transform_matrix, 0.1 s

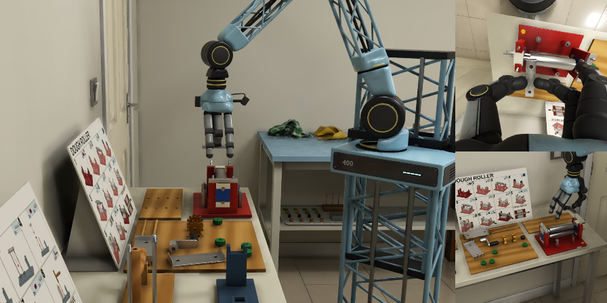R 433 -382 1044, -1 0 -100, 69 72 -1, 10, tips 0 -19 158, 30 94 176, 0 15 160, -30 94 176. Base. Camera 1805 712 1404, -78 -59 -21, -61 79 2
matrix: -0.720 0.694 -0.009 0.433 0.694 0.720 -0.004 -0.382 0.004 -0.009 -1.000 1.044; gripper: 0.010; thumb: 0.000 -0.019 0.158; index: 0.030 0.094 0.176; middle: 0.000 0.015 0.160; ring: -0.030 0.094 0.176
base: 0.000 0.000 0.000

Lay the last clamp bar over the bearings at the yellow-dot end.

matrix: -0.663 0.748 -0.017 0.401 0.748 0.663 0.000 -0.391 0.012 -0.013 -1.000 1.042; gripper: 0.000; thumb: 0.000 -0.012 0.155; middle: 0.000 0.004 0.155
